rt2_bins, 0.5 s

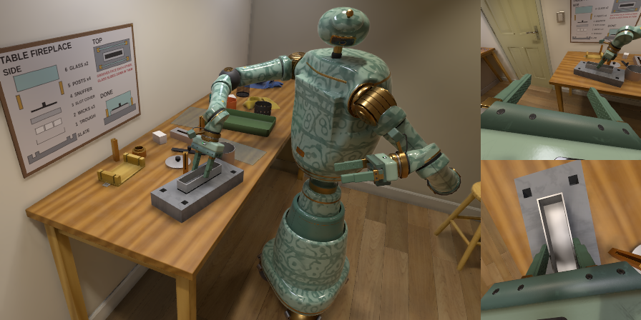R 580 22 91, 33 19 -93, 51 -86 0, 46. L 328 451 301, 87 -42 -26, -49 -82 -29, 110. Base. Camera 885 1047 761, -35 -79 -50, -92 38 6

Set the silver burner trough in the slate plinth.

0 128 128 120 128 128 127 168 128 128 128 128 128 128 0 128 128 128
